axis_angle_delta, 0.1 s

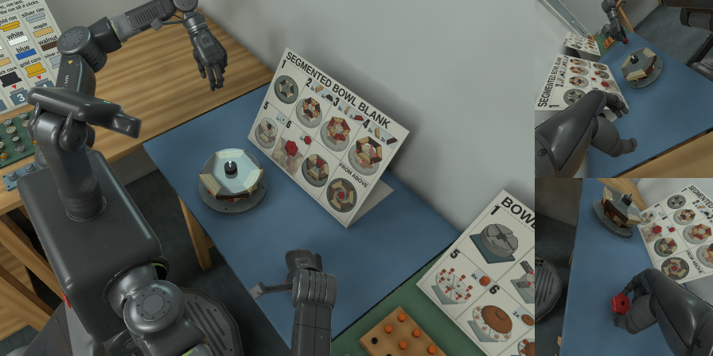R 337 -248 33, 0 0 -100, 53 84 0, 22, tips 15 21 124, 15 73 125, 7 44 68, -9 40 60, -21 40 54. L 486 343 164, 0 1 -100, 1 100 1, 48, tips 15 -15 125, 23 -78 126, 6 -79 126, -10 -40 66, -21 -39 60. Base. Camera 59 -530 931, 36 50 -79, 80 -59 -1

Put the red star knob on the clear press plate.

right position: 0.1 0.5 2.6; gripper: 0.7; thumb: 0.1 1.3 -0.2; index: 0.2 -1.3 -0.3; middle: 0.0 0.0 -0.3; ring: 0.0 0.0 -0.2; little: 0.0 0.0 -0.1
left position: 0.0 0.0 0.0; gripper: 4.8; thumb: 0.0 0.0 0.0; middle: 0.0 0.0 0.0; ring: 0.0 0.0 0.0; little: 0.0 0.0 -0.1
base: 0.0 0.0 0.0
